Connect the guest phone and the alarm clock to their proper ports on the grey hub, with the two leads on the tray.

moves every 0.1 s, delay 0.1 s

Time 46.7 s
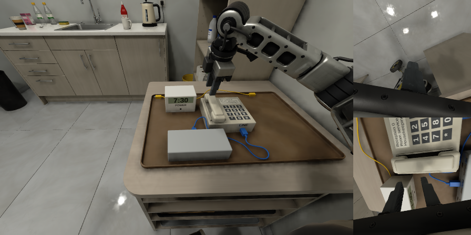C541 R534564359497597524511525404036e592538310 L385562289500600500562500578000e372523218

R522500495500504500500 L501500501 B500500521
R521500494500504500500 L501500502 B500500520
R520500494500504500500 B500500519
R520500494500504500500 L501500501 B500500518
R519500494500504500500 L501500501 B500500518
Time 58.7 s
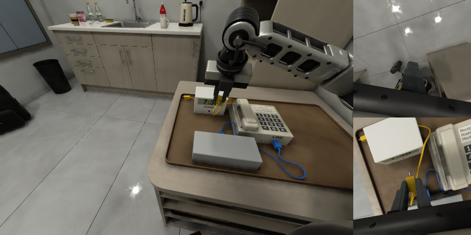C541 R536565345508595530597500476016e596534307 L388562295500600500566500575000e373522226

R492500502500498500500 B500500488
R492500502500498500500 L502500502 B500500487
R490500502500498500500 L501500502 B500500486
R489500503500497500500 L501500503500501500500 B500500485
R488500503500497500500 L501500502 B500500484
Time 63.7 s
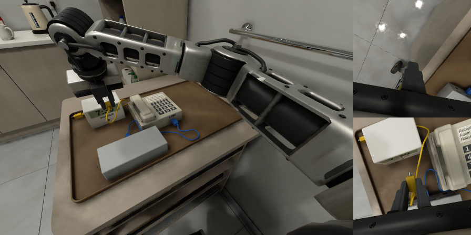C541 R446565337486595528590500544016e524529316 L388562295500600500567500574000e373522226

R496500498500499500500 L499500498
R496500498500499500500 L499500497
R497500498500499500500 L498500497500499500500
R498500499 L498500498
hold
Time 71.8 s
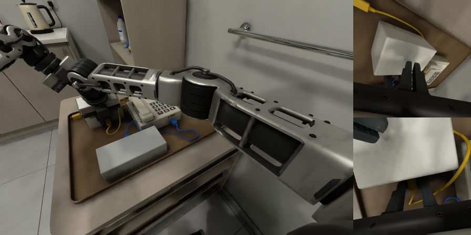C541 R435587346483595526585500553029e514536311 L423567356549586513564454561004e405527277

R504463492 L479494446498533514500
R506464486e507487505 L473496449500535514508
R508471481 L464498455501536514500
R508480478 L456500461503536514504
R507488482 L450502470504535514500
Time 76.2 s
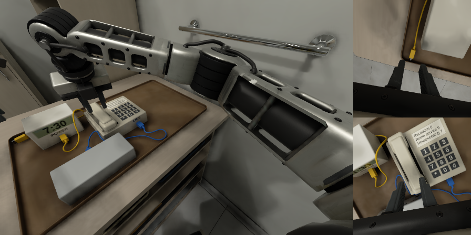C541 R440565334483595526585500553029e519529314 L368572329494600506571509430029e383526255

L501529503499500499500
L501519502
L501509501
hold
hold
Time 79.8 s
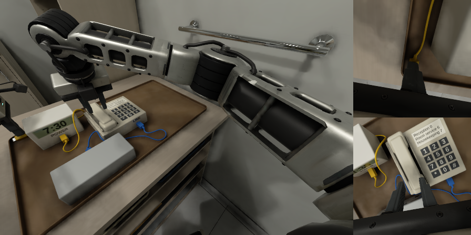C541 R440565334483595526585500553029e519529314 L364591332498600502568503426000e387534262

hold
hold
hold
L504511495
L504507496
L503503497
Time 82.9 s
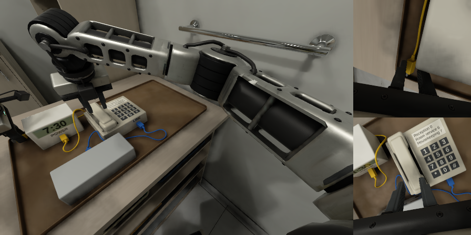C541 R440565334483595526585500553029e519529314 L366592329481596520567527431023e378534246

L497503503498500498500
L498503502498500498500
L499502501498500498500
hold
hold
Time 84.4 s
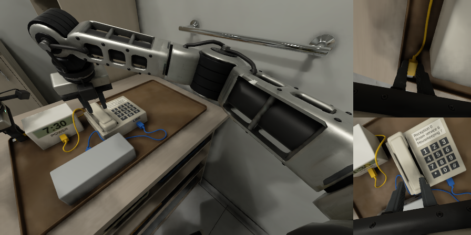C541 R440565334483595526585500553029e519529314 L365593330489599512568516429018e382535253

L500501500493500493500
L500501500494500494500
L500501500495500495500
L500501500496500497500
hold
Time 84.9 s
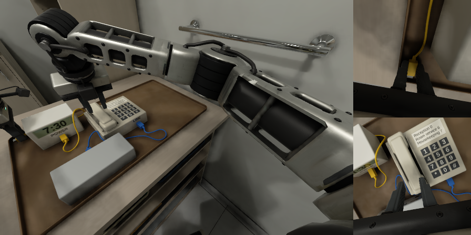C541 R440565334483595526585500553029e519529314 L365594330499600501569501428018e388535262

L500500500
hold
L500500500500500500491
L500500500500500500491
L500500500501500500492
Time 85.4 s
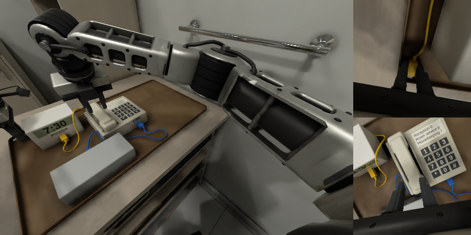C541 R440565334483595526585500553029e519529314 L365594330500600500569500428016e388535262

L500500500501500500492
L500500500500500500492
hold
hold
hold
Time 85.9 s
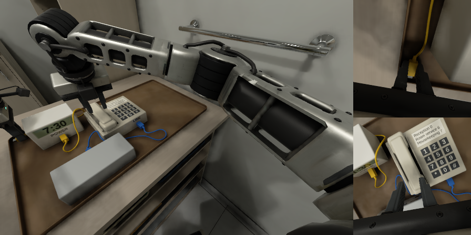C541 R440565334483595526585500553029e519529314 L365594330500600500569500428016e388535262

R500501494500500501497 L500496500
R500502486499500503490 L500490500
R499504474499499506500 L501480500
R498506463499499509490 L502471500500498500500
R497507452499499511500 L505462501500495500500
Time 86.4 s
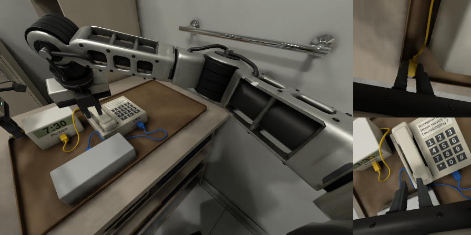C541 R439567324475593525584508554008e523532316 L365586330500600500570500428016e387532262

R497507445498499512492 L509456501500492500500
R497508443498498512500 L515452502500488500500
R497509444498498512500e499518498 L519451502499485500500
R497509449499498511500e497519497 L523454502499481499500
R498509456499498510500 L527459502500478500500
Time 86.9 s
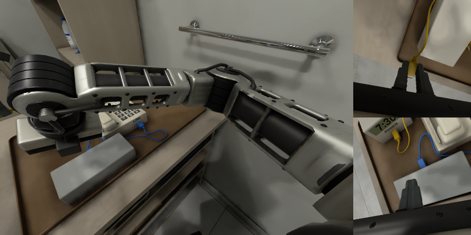C541 R437571295455586523578527556000e524541316 L373562331500600500585500447016e389521262

R498508469499498507500 L534468500500473500500
R499505481499499504500 L540477499500469500500e500488495
R500503492 L542487495500466500500e497491494
R500501498 L542495490500464499500
L539504483500462499500
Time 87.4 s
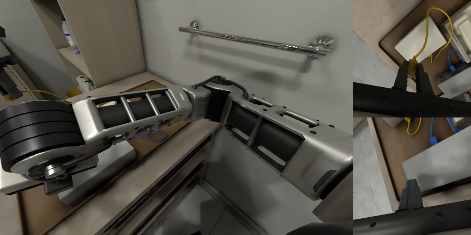C541 R437574286448583521576533557000e523545315 L394552329499600500600501501016e388516260

L535511476500462499500
L529519471500464499500
L524525469500467499500
L517531473499472499500
L510535479499478499500
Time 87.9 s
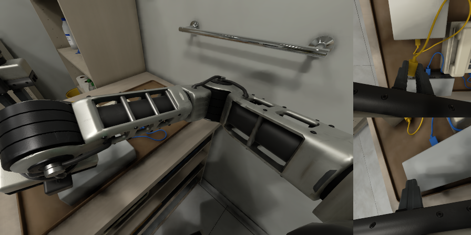C541 R437574286448583521576533557000e523544315 L408562315500600500581500559016e381521250

L503538486499485500500
L498538492500491500500
L496533496500495500500e496508493
L494526499e497505494
L496517500500499500500e499507499
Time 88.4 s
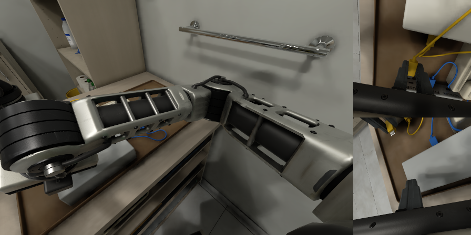C541 R437574286448583521576533557000e523544315 L408580311500600500570500571016e378526245

L497511501e499506499
L498505501
hold
hold
hold
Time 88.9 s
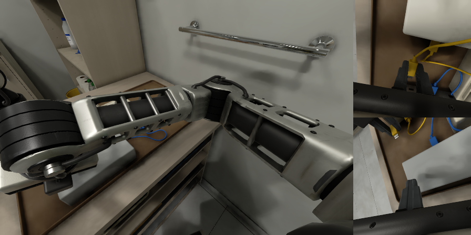C541 R437574286448583521576533557000e523544315 L407583311500600500570500571016e378528245

hold
hold
R500504500 L504502498
R499508500 L509506496
R499514500 L515510492
R499517500 L519513490500500499500
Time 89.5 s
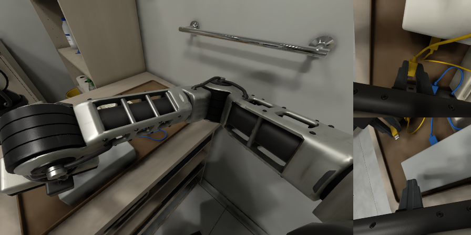C541 R437576286448583521576532557000e523546314 L409584310500600500570500571016e377529245

R499516500 L522514489
R499512500 L521514489499500499500
R500510500 L517511492
R500510500 L511508495
R500512500500500499500 L505505498
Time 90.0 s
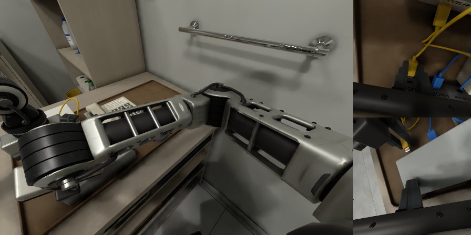C541 R436582286447582521575533557000e523548314 L419591305501600499570500571016e378531246

R500514500 L502502499
hold
hold
hold
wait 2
L498500502
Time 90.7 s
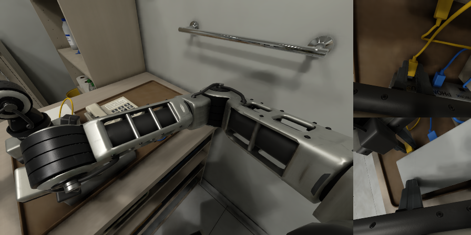C541 R436581286447582522575533557000e523548315 L420592304501600499570500571016e377532246

hold
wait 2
L499501500
L500501499
L502501498
L503501498
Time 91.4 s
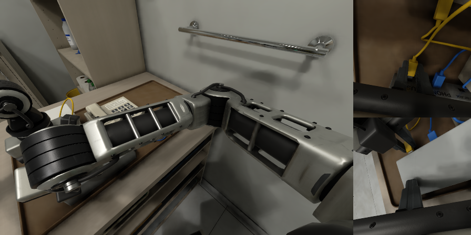C541 R436581286447582522575533557000e523548315 L420592304501600499570500571016e377532246

L504501496499500499500
L505501495
L506501494
L508500492498500499500
L509500490
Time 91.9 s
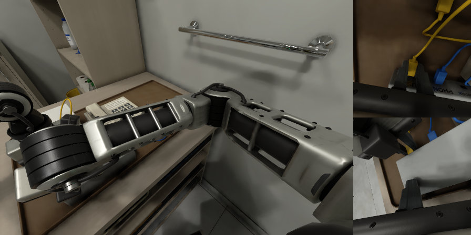C541 R436581286447582522575533557000e524548314 L422592302501600500570500572016e377532246

L510500490497501497500
hold
L507501493
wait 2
L505501495497501498500
L502501497498500498500
L500501499
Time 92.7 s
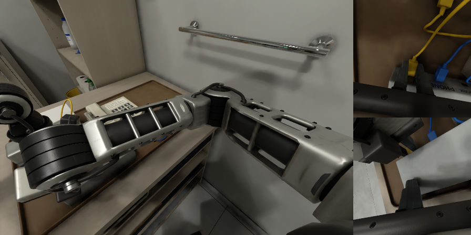C541 R436581286447582522575533557000e524548314 L423592301500600500570500572016e377532246

L498501501499500499500
hold
L498500501
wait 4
L498500501500500500509
R500513500
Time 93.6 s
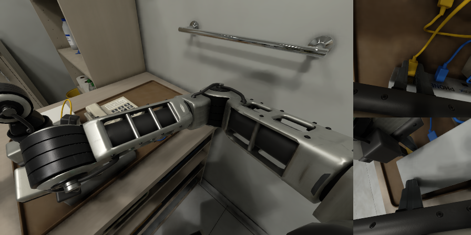C541 R436581286447582522575533557000e523548315 L423592302501600499570500572016e377532246

R500508500 L498498501500500500510
R500499500 L498494501
R502487500499500498510 L498486501500500500504
R505471501499501499507e497487501 L498476502
R513465503499502497511e501483503 L497466500500500500503e500484497
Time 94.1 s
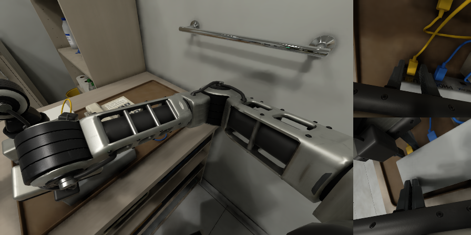C541 R437578286449583521576532557009e523545315 L422587302501600499570500572030e378530245

R524467506497503494500e507481506 L495460497e499481495
R536470509496504491525e513482507 L490459488500501500509
R546475511495505488500e519481508 L485463477500503500500
R551478512495506487516 L480468466500504501513
R553478512495506486500 L477473459500504501500
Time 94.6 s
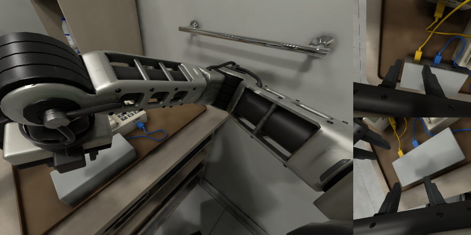C541 R454562290463591519584524549060e532536319 L417567295501600500572499570055e374523235

R550479511495505487504e541446506 L475477454500505500509
R545481510495505488500e545438502 L473478453500505500500
R536484508496504491500e535459498 L475478455499505501500
R524490505497502493500 L478481460499504501500
R513495503498501496500 L482486469499503500500
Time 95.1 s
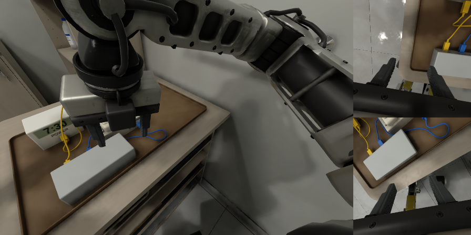C541 R477552295483598513591511541066e549516320 L404554272500600500577500563064e372525210

L487491479500502500500
R501500501 L493495489500502500503
hold
L500500499
R500501500
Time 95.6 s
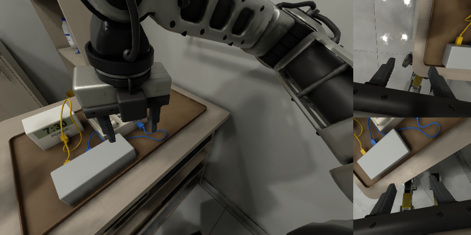C541 R479551295485598512591509540066e550516320 L399551264500600501579499561067e372527204

hold
hold
hold
hold
hold
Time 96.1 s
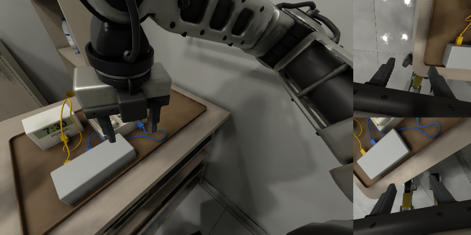C541 R479551295485598512591509540066e550516320 L399551264500600500579500561067e372527204

L501500500
hold
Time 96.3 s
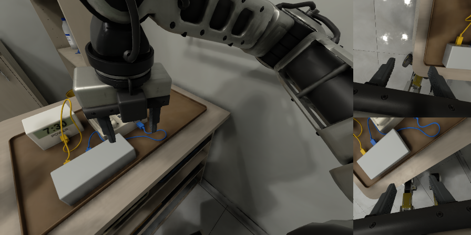C541 R479551295485598512591509540066e550516320 L399551264500600500579500561067e372527204

hold
hold
hold
hold
hold
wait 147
done
